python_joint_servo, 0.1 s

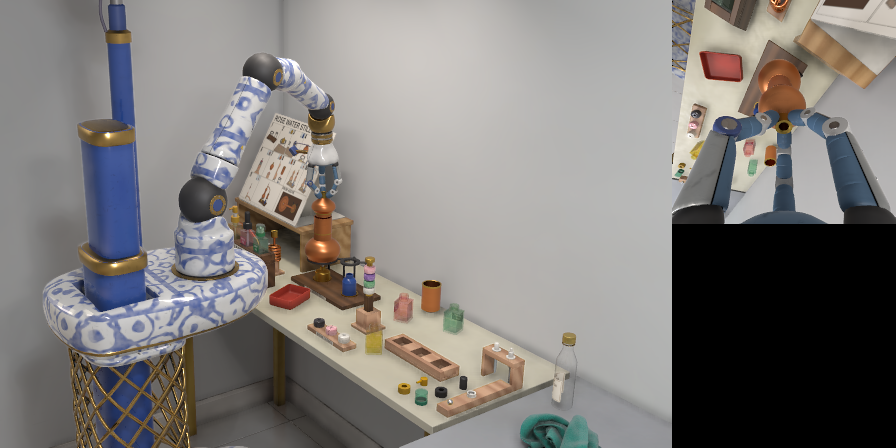R joints -12 31 14 90 -9 57 29, 534 194 273, 6 1 -100, 100 0 6, 13, tips 0 -15 145, 12 7 146, -12 7 145. Torso joints 495. Base. Camera -832 -1779 996, 55 77 -32, 82 -58 1
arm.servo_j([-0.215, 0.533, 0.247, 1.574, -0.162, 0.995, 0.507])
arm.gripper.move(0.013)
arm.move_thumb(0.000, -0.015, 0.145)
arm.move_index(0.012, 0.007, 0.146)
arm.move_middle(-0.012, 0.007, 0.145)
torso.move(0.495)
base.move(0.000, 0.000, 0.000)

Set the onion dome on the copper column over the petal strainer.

arm.servo_j([-0.218, 0.548, 0.243, 1.588, -0.166, 0.965, 0.510])
arm.gripper.move(0.000)
arm.move_thumb(0.000, 0.005, 0.135)
arm.move_index(-0.011, -0.009, 0.128)
arm.move_middle(0.011, -0.006, 0.129)
